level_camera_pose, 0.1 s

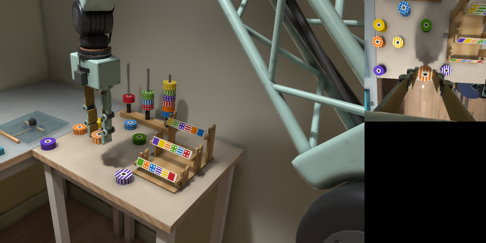R -224 469 836, 0 100 0, 79 0 -61, 50. Base. Camera 596, 3 44 90, 100 -7 0
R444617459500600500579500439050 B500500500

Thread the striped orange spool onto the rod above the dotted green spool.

R448610470500600500580500439045
